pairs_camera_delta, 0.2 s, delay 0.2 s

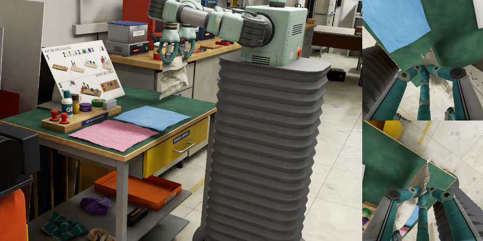R 20 -316 2159, -6 95 31, 88 20 -43, 0, tips 0 -12 145, 5 3 143, -6 4 144. L -58 -272 2001, -6 95 30, -88 -20 44, 6, tips 0 20 144, 6 4 147, -4 5 147. Base. Camera 1382, 6 -95 -31

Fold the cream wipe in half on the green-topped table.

R: position x=-9 y=-10 z=+2 rotation rx=-0.2 ry=+0.5 rz=+0.1 grip=-1 thumb thumb_x=+0 thumb_y=+13 thumb_z=-7 index index_x=-14 index_y=-8 index_z=-10 middle middle_x=+14 middle_y=-9 middle_z=-10 | L: position x=-8 y=-9 z=+3 rotation rx=+0.1 ry=-0.1 rz=+0.1 grip=+16 thumb thumb_x=+0 thumb_y=-8 thumb_z=-3 index index_x=-26 index_y=+7 index_z=-17 middle middle_x=+24 middle_y=+7 middle_z=-17 | base forward=+0 left=+0 turn_left=+0.0
